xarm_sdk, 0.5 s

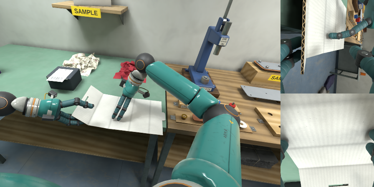R 542 -120 20, 3 38 -92, -99 12 2, 124, tips 0 -71 146, 12 71 146, -12 70 147. L 453 2 57, 31 -85 -43, -4 -46 89, 70, tips 0 44 146, 12 -43 146, -12 -44 147. Base. Camera 77 -172 458, 79 -5 -61, -1 -100 7
right.set_servo_cartesian([542.5, -120.4, 20.1, 178.6, 22.5, -97.3])
right.set_gripper_position(838)
right.move_thumb(0.0, -71.1, 145.6)
right.move_index(11.5, 70.8, 146.0)
right.move_middle(-11.5, 70.0, 146.6)
left.set_servo_cartesian([453.1, 2.5, 57.3, 115.7, -10.2, 15.0])
left.set_gripper_position(473)
left.move_thumb(0.0, 44.1, 145.5)
left.move_index(11.5, -42.6, 146.5)
left.move_middle(-11.5, -43.9, 146.8)
base.move(0.0, 0.0, 0.0)

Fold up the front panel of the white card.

right.set_servo_cartesian([541.2, -121.2, 13.2, 179.0, 22.1, -97.1])
right.set_gripper_position(832)
right.move_index(11.5, 69.5, 146.5)
right.move_middle(-11.5, 69.8, 146.2)
left.set_servo_cartesian([447.0, -46.6, 122.3, 115.7, -10.3, 15.0])
left.set_gripper_position(470)
left.move_thumb(0.0, 43.7, 145.6)
left.move_index(11.5, -42.4, 146.6)
left.move_middle(-11.5, -42.1, 146.8)
base.move(0.0, -0.1, 0.0)
